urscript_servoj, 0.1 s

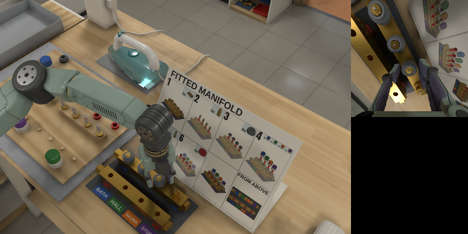R joints 6 112 94 76 68 92 -145, 640 -421 63, 1 1 -100, 90 -44 0, 45. Torso joints 617. Base. Camera 260 -825 981, 48 43 -76, 65 -76 -1
servoj([0.1084, 1.9586, 1.6343, 1.3238, 1.1863, 1.6112, -2.5371])
rq_move(160)
set_torso([0.617])
set_base([0.000, 0.000, 0.0000])

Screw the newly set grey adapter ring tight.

servoj([0.1094, 1.9562, 1.6360, 1.3199, 1.1834, 1.6106, -2.7367])
